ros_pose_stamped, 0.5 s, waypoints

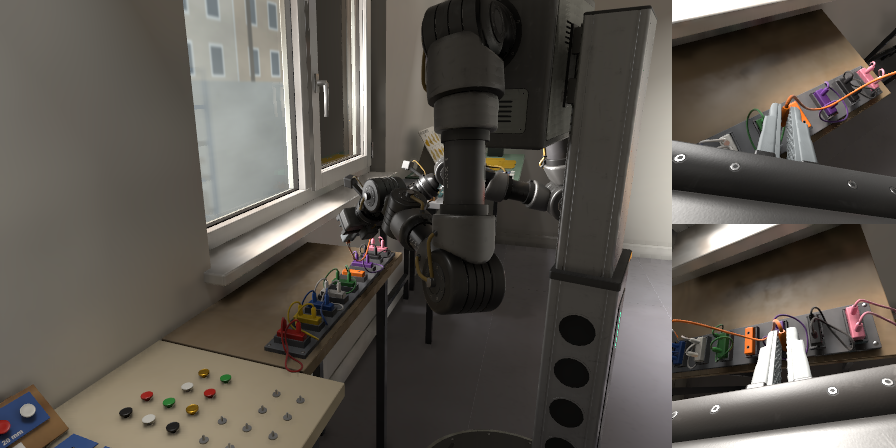R 404 -98 894, 69 34 -64, 31 -94 -16, 8. L 403 95 893, 69 -34 -64, -44 -90 0, 8. Base. Camera -219 994 1235, 57 -78 -27, -81 -59 -2
right_pose: {position: {x: 0.4040, y: -0.0981, z: 0.8941}, orientation: {x: -0.899, y: -0.112, z: -0.401, w: 0.137}}
right_gripper: {position: 0.0081}
left_pose: {position: {x: 0.4035, y: 0.0946, z: 0.8933}, orientation: {x: 0.883, y: -0.206, z: 0.411, w: 0.096}}
left_gripper: {position: 0.0081}
base: {forward: 0.0000, left: 0.0000, turn_left: 0.000}

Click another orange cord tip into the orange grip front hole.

right_pose: {position: {x: 0.4049, y: -0.1172, z: 0.8611}, orientation: {x: -0.800, y: -0.218, z: -0.535, w: 0.162}}
right_gripper: {position: 0.0000}
left_pose: {position: {x: 0.4305, y: 0.0532, z: 0.8394}, orientation: {x: 0.797, y: -0.132, z: 0.585, w: 0.076}}
left_gripper: {position: 0.0003}
